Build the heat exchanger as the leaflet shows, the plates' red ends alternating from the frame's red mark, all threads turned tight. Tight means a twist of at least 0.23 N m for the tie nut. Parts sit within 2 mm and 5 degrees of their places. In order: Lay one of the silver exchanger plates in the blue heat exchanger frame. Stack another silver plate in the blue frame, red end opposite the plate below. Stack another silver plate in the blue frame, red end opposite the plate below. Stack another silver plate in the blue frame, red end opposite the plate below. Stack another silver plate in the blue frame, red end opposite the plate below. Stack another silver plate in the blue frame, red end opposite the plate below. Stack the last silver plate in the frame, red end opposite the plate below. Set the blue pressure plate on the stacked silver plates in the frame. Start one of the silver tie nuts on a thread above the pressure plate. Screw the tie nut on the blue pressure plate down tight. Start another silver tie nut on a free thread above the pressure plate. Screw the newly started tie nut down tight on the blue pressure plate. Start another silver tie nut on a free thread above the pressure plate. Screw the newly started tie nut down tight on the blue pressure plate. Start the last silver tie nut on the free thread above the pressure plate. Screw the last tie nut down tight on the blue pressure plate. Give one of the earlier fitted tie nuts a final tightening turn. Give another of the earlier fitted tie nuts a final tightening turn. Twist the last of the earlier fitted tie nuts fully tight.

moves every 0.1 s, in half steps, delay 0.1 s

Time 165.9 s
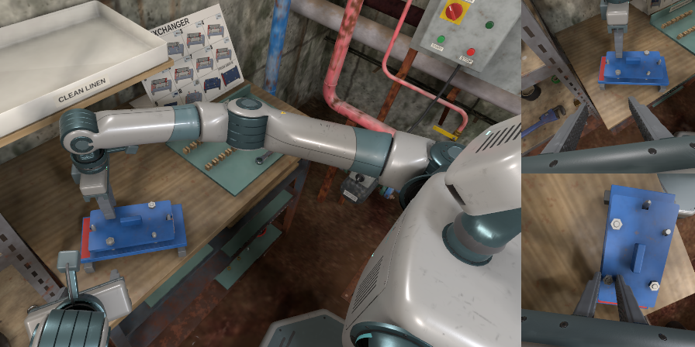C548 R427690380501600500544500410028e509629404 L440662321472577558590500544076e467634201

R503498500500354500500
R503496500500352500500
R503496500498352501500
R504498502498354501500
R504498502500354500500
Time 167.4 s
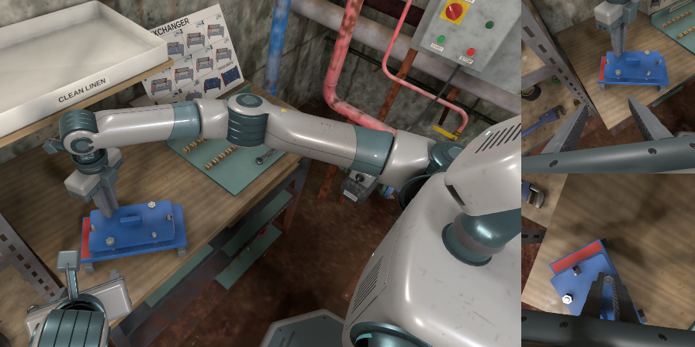C548 R427690380500600500536500593016e509627404 L440662321472577558590500544076e467634201

hold
R504498502500532500500
R504498502500568500500e498496491
R506498501500606500500
R506498501500628500500
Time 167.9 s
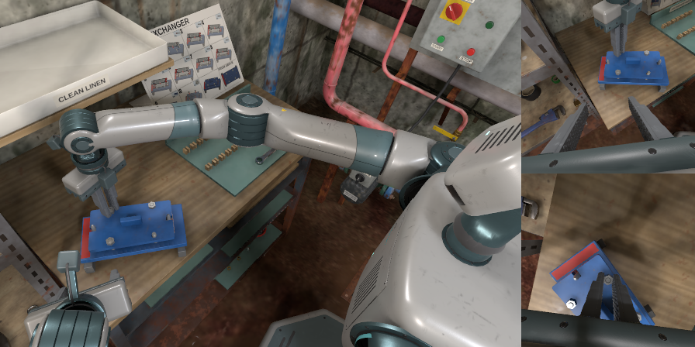C548 R427690380500600500562500578016e509626404 L440662321472577558590500544076e467634201

R506498501500640500500
R506498501500644500500
R506498501502646499500e495504484
R506498501502646499500
R506498501502646499500
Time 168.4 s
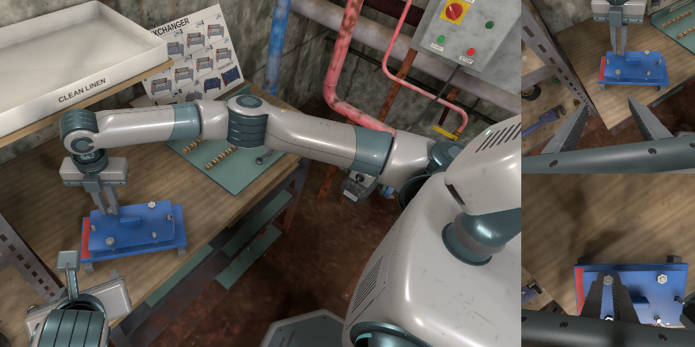C548 R427690380500600500599500488016e509628404 L440662321472577558590500544076e467634201

R506498501500646500500
R506498501500646500500e494504489
R506498501500646500500
R506498501500648500500
R506498501499648498500
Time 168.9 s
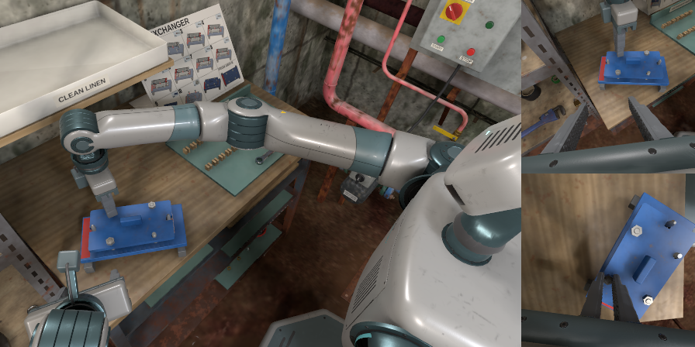C548 R427690380500600500538500408016e509629404 L440662321472577558590500544076e467634201

R504498502499646498500e495502486
R504498502499646498500
R504498502500646500500
R504498502500648500500
R504498502500648500500e496506491
